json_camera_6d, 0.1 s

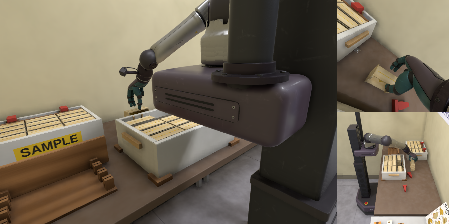R -150 -31 887, 3 94 33, -62 -24 75, 47, tips 15 16 124, 23 78 126, 7 78 125, -10 40 66, -22 39 60. Base. Camera 1145, -5 -95 -31
{"arm": {"position": [-0.150, -0.031, 0.887], "rotation": [-0.787, 0.223, -0.575, -0.616, -0.242, 0.749], "gripper": 0.047, "thumb": [0.015, 0.016, 0.124], "index": [0.023, 0.078, 0.126], "middle": [0.007, 0.078, 0.125], "ring": [-0.010, 0.040, 0.066], "little": [-0.022, 0.039, 0.060]}, "base": [0.000, 0.000, 0.000]}

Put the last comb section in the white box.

{"arm": {"position": [-0.149, -0.030, 0.887], "rotation": [-0.787, 0.222, -0.575, -0.616, -0.243, 0.749], "gripper": 0.047, "thumb": [0.015, 0.015, 0.125], "index": [0.023, 0.078, 0.126], "middle": [0.007, 0.078, 0.125], "ring": [-0.010, 0.040, 0.066], "little": [-0.021, 0.039, 0.060]}, "base": [0.000, 0.000, 0.000]}
